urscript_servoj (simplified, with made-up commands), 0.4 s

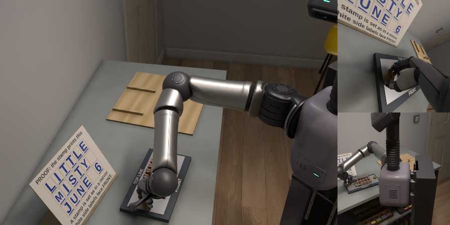R joints 98 60 63 108 -108 -103 154, 427 -300 36, 1 0 -100, -26 -96 0, 19, tips 12 23 104, 20 55 105, 5 55 105, -9 36 47. Torso joints 789. Base. Camera 857 315 935, -51 -61 -61, -77 64 0
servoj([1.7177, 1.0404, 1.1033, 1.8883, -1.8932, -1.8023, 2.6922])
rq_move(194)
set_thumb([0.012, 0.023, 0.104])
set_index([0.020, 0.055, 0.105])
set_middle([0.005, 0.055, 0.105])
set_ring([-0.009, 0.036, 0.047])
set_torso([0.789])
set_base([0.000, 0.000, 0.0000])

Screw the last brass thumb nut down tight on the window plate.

servoj([1.7251, 1.0471, 1.0954, 1.9039, -1.9164, -1.7908, 2.6567])
rq_move(185)
set_thumb([0.012, 0.021, 0.105])
set_index([0.020, 0.056, 0.105])
set_middle([0.005, 0.057, 0.105])
set_base([0.000, 0.000, 0.0002])
